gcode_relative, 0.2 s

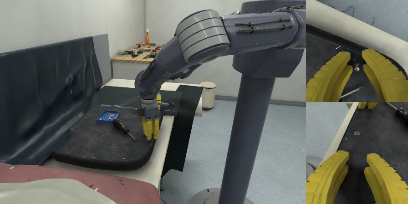R 521 3 95, 1 77 -64, 100 1 2, 31. L 530 203 86, -5 -2 -100, -27 96 0, 20. Camera 548 957 563, -3 -92 -39, -100 3 1

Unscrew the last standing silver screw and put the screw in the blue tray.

T1 G91 G1 X0.0 Y0.0 Z0.0 A0.0 B0.0 C0.0 S29.9
T2 G91 G1 X-0.7 Y4.1 Z0.0 A0.2 B-0.2 C-17.2 S0.2
